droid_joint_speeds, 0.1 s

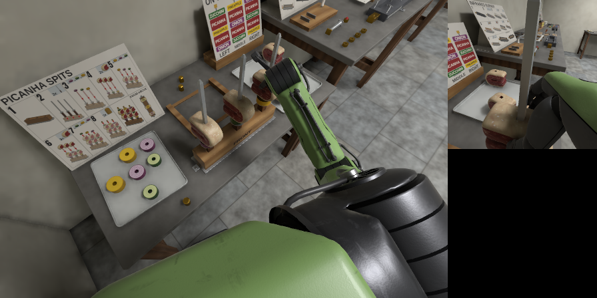R joints 13 34 116 -90 83, 549 -387 219, 49 7 -87, 32 -94 11, 48, tips 15 12 124, 22 75 125, 3 75 126, -12 74 121. Torso joints 674. Base. Camera 112 -27 692, 46 -20 -87, -40 -92 0

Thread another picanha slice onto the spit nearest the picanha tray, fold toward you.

[-0.05, 0.00, -0.02, 0.06, 0.02, 0.65, 0.000, 0.000, 0.000, 0.000, 0.000, 0.000, 0.000, 0.000, 0.000, 0.000, 0.000, 0.000, 0.009, 0.000, 0.000, 0.00]
